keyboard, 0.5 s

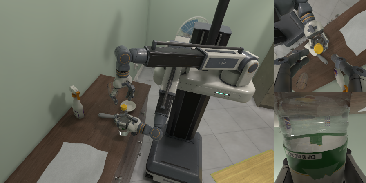R -83 723 680, -89 1 45, -45 0 -89, 0, tips 0 -8 140, 12 0 141, -12 0 141. L -47 573 660, -1 100 0, -82 -1 -57, 52, tips 0 35 145, 12 -34 147, -12 -34 147. Camera 832, 3 62 79, 100 -5 0

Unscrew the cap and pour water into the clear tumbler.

L> d3 f40 s1 x16 thumb 0 -5 0 index 0 6 0 middle 0 6 0
